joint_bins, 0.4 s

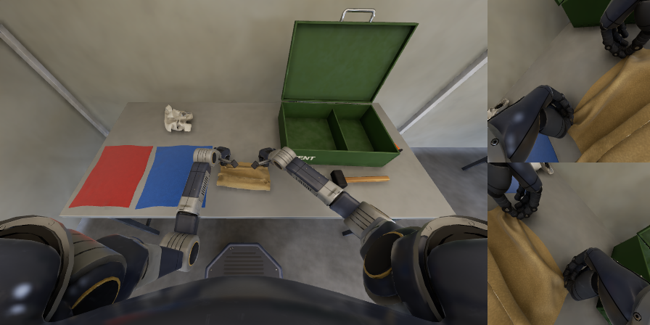R joints 41 37 -86 79 20 -50 29, 536 -100 13, 0 0 -100, 96 29 0, 0, tips 16 48 118, 21 58 123, 5 61 123, -13 62 122, -28 64 109. L joints -21 17 13 77 3 -56 -11, 542 91 12, 0 0 -100, -95 30 0, 0, tips 17 -48 118, 20 -59 123, 4 -62 123, -13 -64 122, -28 -65 109. Torso joints 636. Base. Head 0 57. Camera 103 -1 704, 54 0 -84, 0 -100 0

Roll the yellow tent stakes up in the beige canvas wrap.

129 127 127 129 127 128 128 16 127 121 131 128 131 129 128 129 129 128 125 128 128 125 128 128 126 128 130 128 127 128 17 127 135 131 128 125 129 128 128 129 128 130 128 128 130 129 128 128 128 128 128 128
